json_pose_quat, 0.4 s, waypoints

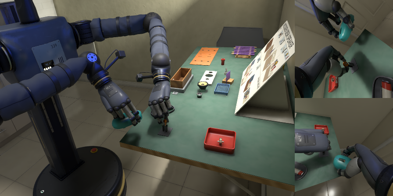R 533 -8 90, 13 29 -95, 91 -41 0, 50, tips 15 14 124, 23 77 125, 6 79 126, -10 43 56, -22 42 51. L 608 73 45, 42 -11 -90, -18 96 -20, 8, tips 15 -30 124, 15 -62 125, 7 -44 68, -10 -40 60, -21 -40 54. Camera 965 -441 491, -56 68 -49, 80 59 -9
{"right": {"position": [0.533, -0.008, 0.090], "rotation": [0.086, -0.829, -0.536, -0.133], "gripper": 0.050, "thumb": [0.015, 0.014, 0.124], "index": [0.023, 0.077, 0.125], "middle": [0.006, 0.079, 0.126], "ring": [-0.010, 0.043, 0.056], "little": [-0.022, 0.042, 0.051]}, "left": {"position": [0.608, 0.073, 0.045], "rotation": [0.206, -0.108, 0.969, -0.082], "gripper": 0.008, "thumb": [0.015, -0.030, 0.124], "index": [0.015, -0.062, 0.125], "middle": [0.007, -0.044, 0.068], "ring": [-0.010, -0.040, 0.060], "little": [-0.021, -0.040, 0.054]}}

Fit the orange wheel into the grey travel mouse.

{"right": {"position": [0.532, -0.008, 0.090], "gripper": 0.034, "thumb": [0.018, 0.045, 0.117], "index": [0.022, 0.060, 0.122], "middle": [0.006, 0.064, 0.122], "ring": [-0.011, 0.042, 0.056]}, "left": {"position": [0.578, 0.128, 0.077], "rotation": [0.195, 0.033, 0.975, -0.098], "gripper": 0.000, "thumb": [0.016, -0.042, 0.121], "index": [0.017, -0.051, 0.122], "middle": [0.007, -0.044, 0.063], "ring": [-0.010, -0.041, 0.057], "little": [-0.021, -0.041, 0.052]}}
